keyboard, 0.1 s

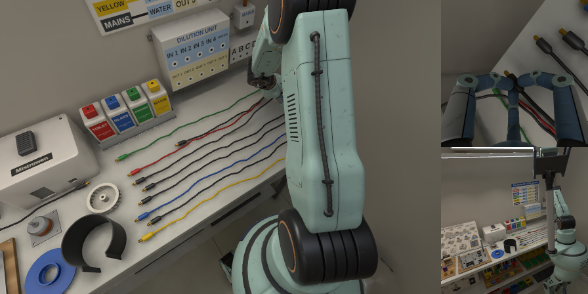R 243 632 655, 49 77 41, -55 64 -53, 11, tips 0 -11 129, 14 6 132, -14 6 133. Base. Head -32 58. Camera 695, 0 85 53, 100 0 0

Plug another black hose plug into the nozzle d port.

> a2 r10 w6 q4 l2 x11
